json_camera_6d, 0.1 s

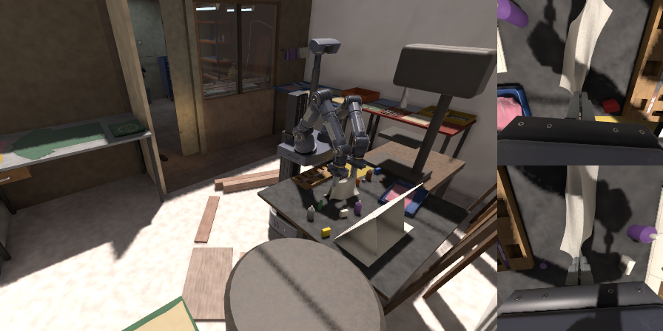R 506 110 1465, 0 86 51, 57 42 -71, 2. L 644 60 1549, 0 86 51, -57 -42 71, 2. Base. Camera 1759, 0 -86 -51
{"right": {"position": [0.506, 0.110, 1.465], "rotation": [0.820, -0.290, 0.494, 0.572, 0.416, -0.707], "gripper": 0.002}, "left": {"position": [0.644, 0.060, 1.549], "rotation": [-0.821, 0.289, -0.493, -0.571, -0.420, 0.705], "gripper": 0.002}, "base": [0.000, 0.000, 0.000]}

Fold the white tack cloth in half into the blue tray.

{"right": {"position": [0.506, 0.086, 1.450], "rotation": [0.820, -0.290, 0.494, 0.573, 0.416, -0.706], "gripper": 0.000}, "left": {"position": [0.645, 0.035, 1.535], "rotation": [-0.821, 0.290, -0.493, -0.572, -0.420, 0.705], "gripper": 0.005}, "base": [0.000, 0.000, 0.000]}
